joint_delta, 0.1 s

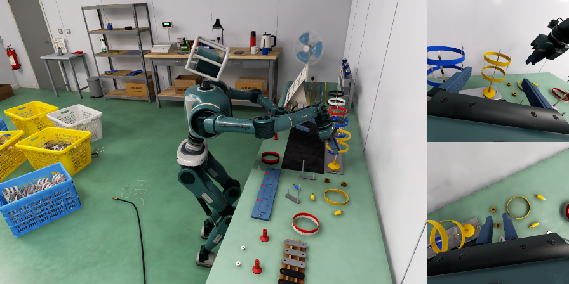R joints 100 35 -98 72 71 -79 65, 656 -277 203, 44 -25 -87, -45 -89 3, 22. L joints 72 31 -85 100 -9 -29 85, 601 -29 210, 77 -63 -10, -63 -77 1, 110. Torso joints 360. Base. Camera 224 -1456 887, -11 87 -47, 99 9 -6

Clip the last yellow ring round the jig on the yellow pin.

R466570493549471540510500 B500500500
